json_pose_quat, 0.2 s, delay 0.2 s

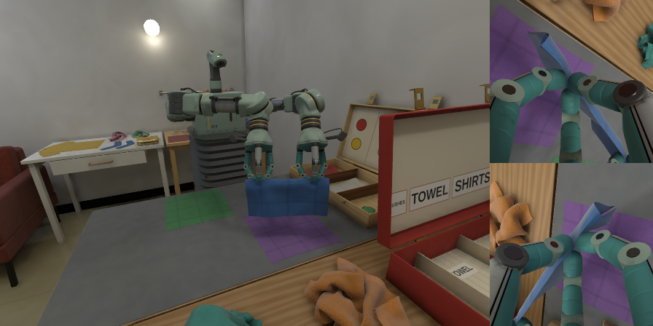R 689 -42 207, 48 -22 -85, -77 36 -53, 6, tips 0 -7 146, 10 7 147, -11 8 147. L 756 105 209, 48 -22 -85, 77 -36 53, 5, tips 0 6 145, 10 -7 147, -11 -7 147. Base. Camera 1260 -291 484, -88 32 -34, 35 94 -3
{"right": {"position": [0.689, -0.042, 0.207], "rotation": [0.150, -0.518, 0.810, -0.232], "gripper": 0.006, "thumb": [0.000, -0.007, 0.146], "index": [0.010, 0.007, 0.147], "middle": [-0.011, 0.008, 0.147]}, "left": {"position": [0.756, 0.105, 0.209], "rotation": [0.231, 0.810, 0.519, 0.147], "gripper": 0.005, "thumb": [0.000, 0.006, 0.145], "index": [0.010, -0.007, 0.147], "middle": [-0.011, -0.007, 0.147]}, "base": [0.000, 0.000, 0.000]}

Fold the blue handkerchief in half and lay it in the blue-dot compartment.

{"right": {"position": [0.689, -0.044, 0.207], "rotation": [0.151, -0.518, 0.810, -0.230], "gripper": 0.000, "thumb": [0.000, -0.003, 0.144], "index": [0.010, 0.005, 0.147], "middle": [-0.010, 0.006, 0.147]}, "left": {"position": [0.756, 0.103, 0.209], "rotation": [0.228, 0.811, 0.519, 0.148], "gripper": 0.001, "thumb": [0.000, 0.003, 0.144], "index": [0.010, -0.006, 0.146], "middle": [-0.010, -0.006, 0.147]}, "base": [0.005, 0.023, 0.119]}
